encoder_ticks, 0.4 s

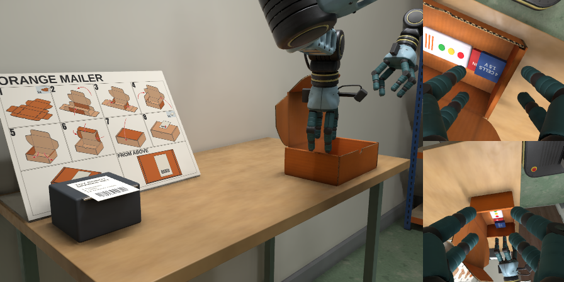R joints -9 80 1 111 105 -72 -154, 408 -321 985, 9 49 -87, -98 19 0, 39, tips 19 -27 131, 19 28 132, -19 27 131, -19 -27 131. L joints 62 29 -87 102 62 -75 5, 423 23 881, 8 -16 -98, -35 92 -18, 63, tips 19 40 131, 19 -40 131, -19 -40 131, -19 39 131. Torso joints 765. Base. Camera -29 841 1057, 70 -69 -19, -70 -71 -1
1947,2959,2061,3307,3243,1232,293,39,19,-27,131,19,28,132,-19,27,131,-19,-27,131,2758,2376,1059,3214,2756,1195,2109,63,19,40,131,19,-40,131,-19,-40,131,-19,39,131,765,0,0,2048

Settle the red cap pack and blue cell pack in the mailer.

1952,2959,2058,3306,3242,1231,293,39,19,-27,131,19,28,132,-19,28,132,-19,-27,131,2723,2300,1099,3180,2685,1105,2520,64,19,40,131,19,-40,131,-19,-40,131,-19,40,131,765,0,0,2048
